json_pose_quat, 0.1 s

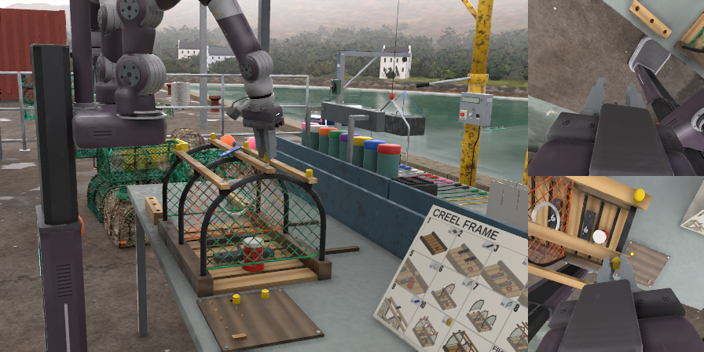R 336 -376 360, 21 11 -97, 44 -90 -1, 17. L 36 469 470, 0 1 -100, 25 -97 -1, 40. Base. Camera -242 -1592 591, 41 88 -21, 91 -42 2
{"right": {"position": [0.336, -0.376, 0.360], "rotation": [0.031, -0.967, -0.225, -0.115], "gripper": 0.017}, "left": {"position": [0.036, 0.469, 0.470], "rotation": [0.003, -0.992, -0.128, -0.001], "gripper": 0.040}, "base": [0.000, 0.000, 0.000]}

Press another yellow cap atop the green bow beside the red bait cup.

{"right": {"position": [0.337, -0.376, 0.355], "gripper": 0.000}}
